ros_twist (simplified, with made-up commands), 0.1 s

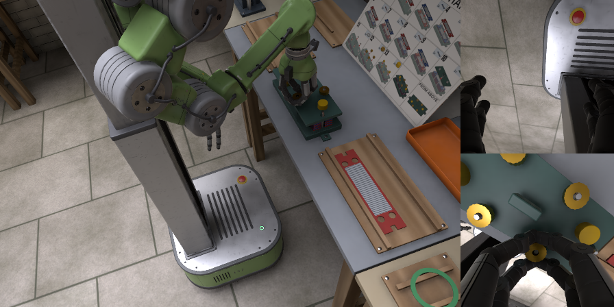R 317 -97 885, 0 -1 -100, 57 -82 0, 0, tips 20 -4 145, 18 2 143, -18 1 144, -18 -4 145. L 66 214 526, -24 12 -96, -2 -99 -12, 126, tips 18 74 147, 18 -74 147, -18 -74 147, -18 74 147. Base. Camera 21 -769 1601, 7 62 -78, 94 -30 -15

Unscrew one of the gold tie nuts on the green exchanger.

right_twist: {linear: {x: 0.000, y: 0.000, z: 0.000}, angular: {x: 0.00, y: 0.00, z: 0.00}}
right_gripper: {position: 0.010}
right_thumb: {thumb_x: -0.001, thumb_y: -0.015, thumb_z: -0.001}
right_index: {index_x: 0.000, index_y: 0.017, index_z: 0.000}
right_middle: {middle_x: 0.000, middle_y: 0.032, middle_z: 0.002}
right_ring: {ring_x: 0.000, ring_y: -0.038, ring_z: -0.001}
left_twist: {linear: {x: 0.000, y: 0.000, z: 0.000}, angular: {x: 0.00, y: 0.00, z: 0.00}}
left_gripper: {position: 0.126}
left_thumb: {thumb_x: 0.000, thumb_y: 0.000, thumb_z: 0.000}
left_index: {index_x: 0.000, index_y: 0.000, index_z: 0.000}
left_middle: {middle_x: 0.000, middle_y: 0.000, middle_z: 0.000}
left_ring: {ring_x: 0.000, ring_y: 0.000, ring_z: 0.000}
cmd_vel: {linear: {x: 0.000, y: 0.000}, angular: {z: 0.00}}
